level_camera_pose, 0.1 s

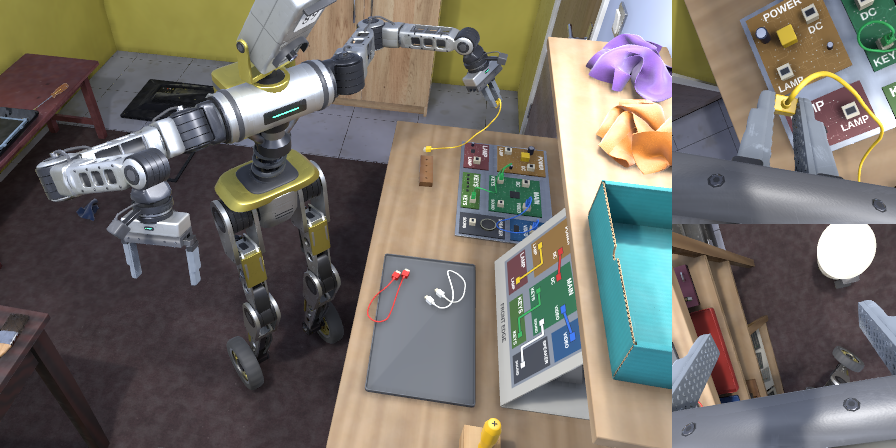R -319 826 703, 2 95 -31, -97 9 22, 110. L 476 968 1500, 52 84 -16, -69 30 -66, 16. Base. Camera 1167, 0 70 71, 100 0 0
R420707426502595469403509522110 L619742625552584484431530434016 B500500500

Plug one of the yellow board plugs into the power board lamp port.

L624746624555582483445520419000
